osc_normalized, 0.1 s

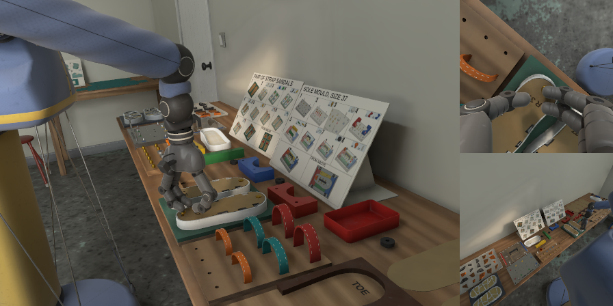R 594 -508 39, 0 0 -100, -78 62 0, 18, tips 0 -21 159, 15 19 160, -15 20 160. Base. Camera 672 -1405 474, 3 95 -32, 99 -7 -9

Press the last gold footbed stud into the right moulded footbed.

[0.000, 0.000, 0.000, 0.000, 0.000, 0.000, 0.75, 0.000, 0.000, 0.000, 0.000, 0.000, 0.000, 0.000, 0.000, 0.000, 0.000, 0.000, 0.000]
